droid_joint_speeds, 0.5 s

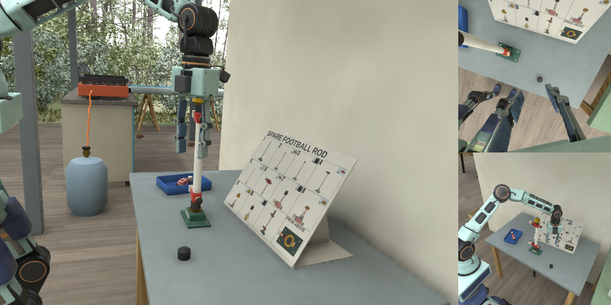R joints 4 54 -49 80 43 65 -92, 524 -312 270, 0 0 -100, 55 -83 0, 56. Torso joints 408. Base. Camera 312 -1082 453, 36 90 -23, 93 -35 7

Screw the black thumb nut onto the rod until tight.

[0.25, 0.32, 0.32, -0.04, 0.08, -0.38, -0.75, 0.59, 0.000, 0.000, 0.000, 0.000]
